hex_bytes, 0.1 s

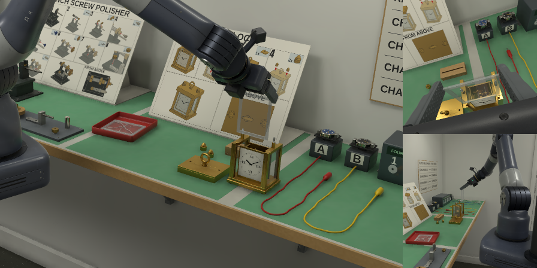R 149 460 1412, 42 60 68, 85 0 -53, 79. Camera 697, 2 37 93, 100 -6 0

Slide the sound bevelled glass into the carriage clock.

7C881482F8187FB820555
